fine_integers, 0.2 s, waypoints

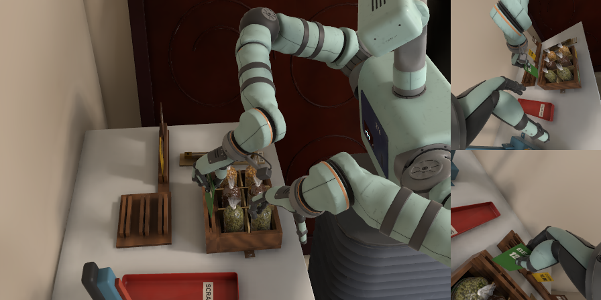R 514 91 181, 6 -16 -98, 100 1 6, 0, tips 13 30 104, 18 40 105, 4 43 104. L 396 269 250, 1 0 -100, -71 71 -1, 81, tips 13 10 103, 18 -89 104, 3 -89 106. Base. Camera 545 837 923, -7 -76 -65, -100 9 0
51390,9072,18060,21039,21141,-1148,0,1257,3001,10445,1772,3993,10466,387,4294,10445,39564,26852,25020,-12037,28968,-70,8060,1300,1017,10325,1798,-8899,10428,346,-8907,10571,0,0,0

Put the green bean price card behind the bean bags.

51118,9772,17002,21025,21206,-1098,0,1499,4268,10039,1700,3414,10183,330,4005,10350,39598,26756,25036,-12017,28947,-1,8060,1320,1026,10360,1802,-8903,10455,350,-8927,10568,12,-24,-3
